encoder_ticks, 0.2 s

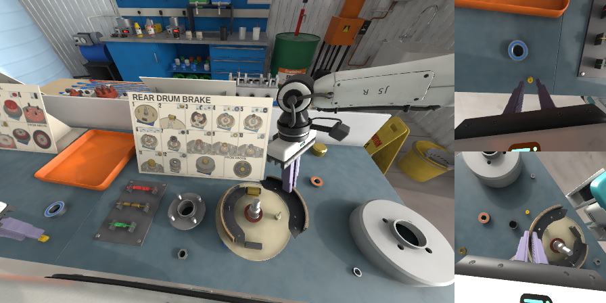R joints 111 25 -115 101 -67 87 22, 394 -144 150, -19 -20 -96, -72 69 0, 9. L joints 83 117 -100 108 88 -73 2, 210 589 56, 0 0 -100, 18 -98 0, 32. Torso joints 368. Base. Head 6 47. Camera 149 9 536, 68 7 -73, 11 -99 0
3309,2329,742,3192,1283,3034,2296,9,2987,3375,906,3278,3048,1223,2071,32,368,0,0,2048,2119,2582

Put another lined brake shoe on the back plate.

3316,2345,736,3211,1309,3018,2392,0,2987,3376,906,3278,3048,1223,2071,32,368,0,0,2048,2119,2582
